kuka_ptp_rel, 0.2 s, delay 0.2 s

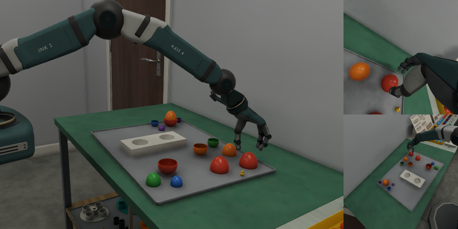R joints 30 56 67 20 0, 701 -357 73, 0 0 -100, 86 -50 0, 55, tips 15 11 124, 24 82 126, 6 82 125. Torso joints 599. Base. Camera -111 -878 440, 65 71 -28, 75 -67 3

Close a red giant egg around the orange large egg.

PTP_REL {A1 0.00, A2 0.22, A3 -0.05, A4 -0.17, A5 0.00}
GRIP(56.7)
SET_thumb({thumb_x 0.0, thumb_y -2.1, thumb_z 0.0})
SET_index({index_x 0.0, index_y 1.5, index_z 0.0})
SET_middle({middle_x 0.0, middle_y 2.1, middle_z 0.0})
